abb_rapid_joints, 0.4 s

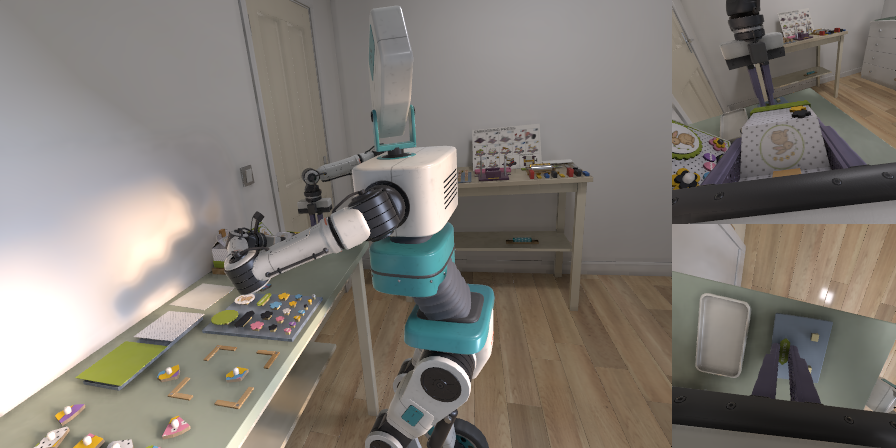R joints 97 47 -102 89 -85 83 -61, 511 -276 884, 0 0 -100, -98 -21 0, 14. L joints 68 25 -77 74 -43 55 -77, 496 -89 943, -16 -92 -35, -98 17 0, 81. Torso joints 329. Base. Camera -250 949 1377, 46 -84 -29, -89 -45 -12
T_ROB_R: MoveAbsJ [96.7,47.5,-101.7,89.1,-85.2,83.4,-61.3], vmax, fine, tool0;
T_ROB_R: g_MoveTo 14.4;
T_ROB_L: MoveAbsJ [68.2,25.1,-76.8,74.1,-43.4,54.8,-77.5], vmax, fine, tool0;
T_ROB_L: g_MoveTo 80.7;
Set_torso [329.4];
Set_base [0.0,0.0,0.0];

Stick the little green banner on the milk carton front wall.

T_ROB_R: MoveAbsJ [102.1,46.8,-97.2,90.5,-81.6,89.3,-66.6], vmax, fine, tool0;
T_ROB_R: g_MoveTo 12.1;
T_ROB_L: g_MoveTo 77.2;
